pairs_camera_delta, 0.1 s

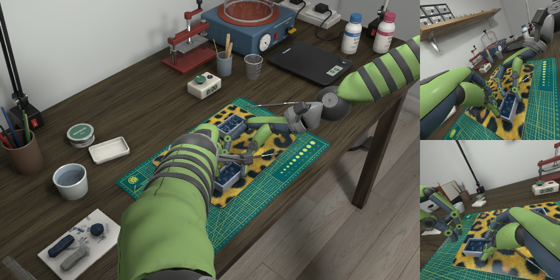R 65 59 967, -53 85 3, -72 -46 52, 35, tips 16 18 147, 23 67 144, 6 71 144. L 7 57 901, 9 54 84, 3 84 -54, 0, tips 21 -26 147, 22 -45 142, 5 -23 83. Camera 1475, -1 -74 -67

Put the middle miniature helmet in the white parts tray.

R: position x=+0 y=+2 z=+1 rotation rx=-0.2 ry=+0.1 rz=-0.3 grip=-15 thumb thumb_x=+1 thumb_y=+18 thumb_z=+0 index index_x=-2 index_y=-8 index_z=-2 middle middle_x=+0 middle_y=-11 middle_z=-4 | L: position x=-1 y=+3 z=+6 rotation rx=+4.2 ry=+8.5 rz=+7.7 thumb thumb_x=+0 thumb_y=+0 thumb_z=+0 index index_x=+0 index_y=+1 index_z=+0 middle middle_x=+0 middle_y=+0 middle_z=+0
